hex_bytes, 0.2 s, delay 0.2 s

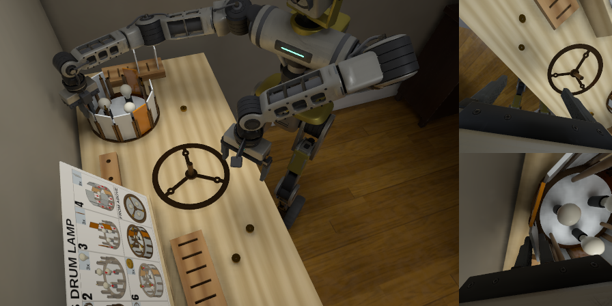R -465 849 769, 0 100 0, 65 0 76, 15. L 66 722 475, 0 100 0, -84 0 55, 110. Base. Camera 969, 3 81 58, 100 -4 0

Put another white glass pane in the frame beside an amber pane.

7FF82D68F80480581DDE2800800800800800800000800800800
